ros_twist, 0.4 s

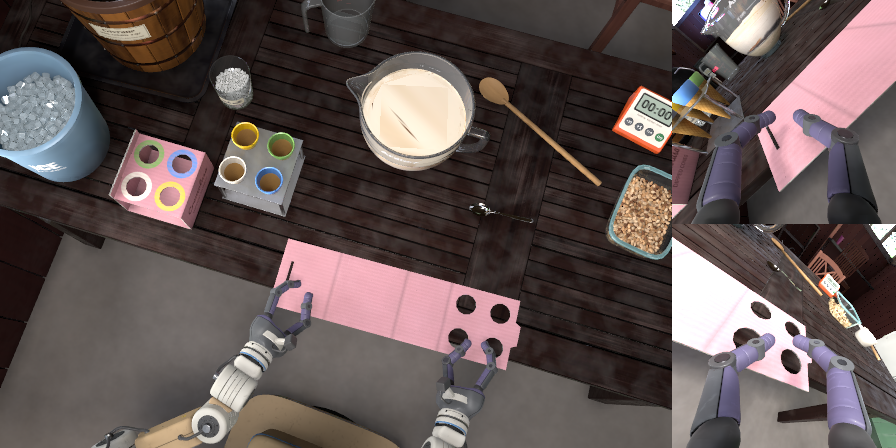R 499 -217 41, 95 -4 -32, 15 -82 55, 20, tips 0 -19 146, 0 18 147. L 480 146 41, 93 -18 -33, -34 -76 -55, 20, tips 0 19 146, 0 -17 147. Base. Camera 328 3 1389, 22 9 -97, 35 -94 -1

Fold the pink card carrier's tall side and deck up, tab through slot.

right_twist: {linear: {x: -0.121, y: -0.002, z: 0.003}, angular: {x: -0.68, y: -0.19, z: 0.07}}
right_gripper: {position: 0.020}
right_thumb: {thumb_x: 0.000, thumb_y: 0.000, thumb_z: 0.000}
right_index: {index_x: 0.000, index_y: 0.000, index_z: 0.000}
left_twist: {linear: {x: -0.127, y: 0.007, z: 0.003}, angular: {x: 0.60, y: -0.39, z: -0.33}}
left_gripper: {position: 0.020}
left_thumb: {thumb_x: 0.000, thumb_y: 0.000, thumb_z: 0.000}
left_index: {index_x: 0.000, index_y: 0.000, index_z: 0.000}
cmd_vel: {linear: {x: 0.000, y: 0.000}, angular: {z: 0.000}}
